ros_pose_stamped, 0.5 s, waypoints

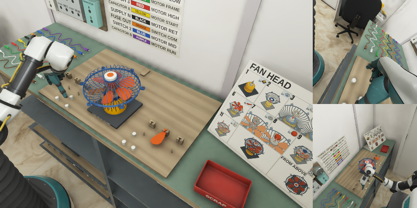R 418 -162 76, -2 -2 -100, 21 98 -3, 70, tips 15 -12 123, 15 103 125, 6 43 75, -10 40 66, -21 39 60. Base. Camera 18 -861 731, 60 35 -72, 52 -85 1
pose: {position: {x: 0.4184, y: -0.1618, z: 0.0760}, orientation: {x: -0.106, y: -0.994, z: 0.013, w: 0.007}}
gripper: {position: 0.0702}
thumb: {thumb_x: 0.0148, thumb_y: -0.0120, thumb_z: 0.1230}
index: {index_x: 0.0154, index_y: 0.1030, index_z: 0.1246}
middle: {middle_x: 0.0059, middle_y: 0.0435, middle_z: 0.0754}
ring: {ring_x: -0.0099, ring_y: 0.0403, ring_z: 0.0658}
little: {little_x: -0.0215, little_y: 0.0392, little_z: 0.0596}
base: {forward: 0.0000, left: 0.0000, turn_left: 0.000}

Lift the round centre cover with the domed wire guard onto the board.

pose: {position: {x: 0.4336, y: -0.1971, z: 0.1176}, orientation: {x: -0.220, y: -0.975, z: 0.017, w: 0.010}}
gripper: {position: 0.0450}
thumb: {thumb_x: 0.0150, thumb_y: 0.0081, thumb_z: 0.1178}
index: {index_x: 0.0149, index_y: 0.0872, index_z: 0.1208}
middle: {middle_x: 0.0061, middle_y: 0.0435, middle_z: 0.0747}
ring: {ring_x: -0.0099, ring_y: 0.0405, ring_z: 0.0660}
little: {little_x: -0.0212, little_y: 0.0394, little_z: 0.0597}
base: {forward: 0.0000, left: 0.0001, turn_left: 0.000}
